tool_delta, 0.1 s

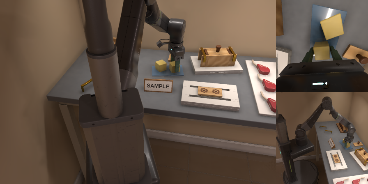R 170 672 1045, 0 100 0, -21 0 98, 56. Base. Camera 704, -3 63 78, 100 4 0

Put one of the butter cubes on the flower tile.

R501500504 B500500500
